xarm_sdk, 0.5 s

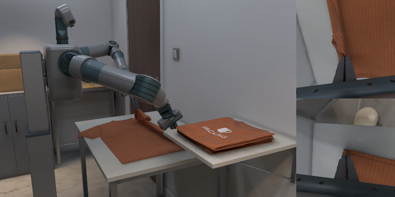R 596 -362 862, 48 -1 -88, -88 0 -48, 4. L 532 132 932, 31 0 -95, -95 0 -31, 3. Base. Camera -120 -1531 1411, 40 89 -23, 91 -41 -1
right.set_servo_cartesian([595.7, -362.1, 862.4, -151.6, -0.4, -90.2])
right.set_gripper_position(28)
left.set_servo_cartesian([532.3, 131.7, 931.9, -162.1, -0.1, -89.8])
left.set_gripper_position(18)
base.move(0.0, 0.0, 0.0)

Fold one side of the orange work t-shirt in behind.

right.set_servo_cartesian([578.4, -362.1, 848.1, -143.7, -0.3, -90.2])
right.set_gripper_position(0)
left.set_servo_cartesian([486.0, 130.4, 890.5, -154.0, -0.1, -89.8])
left.set_gripper_position(36)
